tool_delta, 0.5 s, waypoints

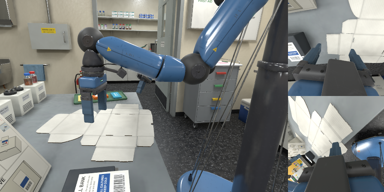R -24 274 968, -35 82 -45, 51 58 64, 0. L -153 221 518, 0 100 0, 16 0 99, 94. Base. Camera 1152, 1 30 95, 100 -2 0

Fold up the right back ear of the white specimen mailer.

R500500500500500500500 L500500500 B505476558
